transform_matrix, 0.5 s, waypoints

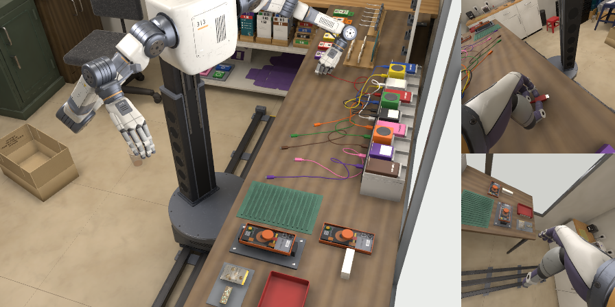R 360 -478 372, 0 0 -100, 100 0 0, 96, tips 15 -12 123, 21 106 124, 4 106 125, -13 107 122, -28 104 102. L 139 600 3, -33 -8 -94, -24 97 0, 2, tips 18 -34 106, 18 -58 108, 6 -45 63, -10 -42 56, -22 -41 51. Base. Camera 1350 -943 1237, -58 47 -66, 67 74 -6
right matrix: 0.000 1.000 0.000 0.360 1.000 0.000 0.000 -0.478 0.000 0.000 -1.000 0.372; gripper: 0.096; thumb: 0.015 -0.012 0.123; index: 0.021 0.106 0.124; middle: 0.004 0.106 0.125; ring: -0.013 0.107 0.122; little: -0.028 0.104 0.102
left matrix: -0.911 -0.245 -0.332 0.139 -0.230 0.970 -0.085 0.600 0.343 -0.001 -0.939 0.003; gripper: 0.002; thumb: 0.018 -0.034 0.106; index: 0.018 -0.058 0.108; middle: 0.006 -0.045 0.063; ring: -0.010 -0.042 0.056; little: -0.022 -0.041 0.051
base: 0.000 0.000 0.000

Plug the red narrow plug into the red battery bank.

right matrix: -0.001 1.000 0.001 0.360 1.000 0.001 0.000 -0.479 0.000 0.001 -1.000 0.372
left matrix: -0.802 -0.518 -0.297 0.155 -0.485 0.855 -0.182 0.593 0.348 -0.002 -0.937 0.060; gripper: 0.000; thumb: 0.018 -0.036 0.105; index: 0.019 -0.055 0.106; middle: 0.006 -0.045 0.064; ring: -0.010 -0.043 0.057; little: -0.022 -0.041 0.052
